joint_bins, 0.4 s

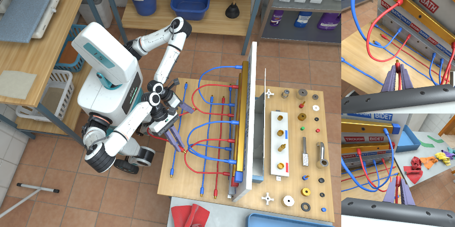R joints 143 29 -109 119 -85 97 -82, 448 -191 1061, 56 -40 -73, -39 -90 20, 15. L joints 123 17 -106 129 -103 85 -16, 419 63 921, 62 10 -78, 64 -64 42, 16. Torso joints 250. Base. Camera 607 -512 2159, -20 38 -90, 95 31 -8

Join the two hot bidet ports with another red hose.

115 128 133 104 106 105 47 0 98 151 103 97 43 55 70 0 128 128 128 128
